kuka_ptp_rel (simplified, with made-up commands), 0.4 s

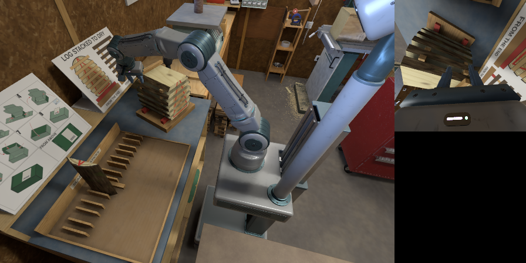R joints 2 35 -14 73 -16 65 70, 654 -199 311, 6 -40 -91, 98 21 -3, 40. Torso joints 600. Base. Camera 173 547 844, 14 -66 -73, -97 -23 2

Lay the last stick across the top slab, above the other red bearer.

PTP_REL {A1 -5.19, A2 -5.63, A3 3.73, A4 16.23, A5 -2.78, A6 -13.11, A7 -4.48}
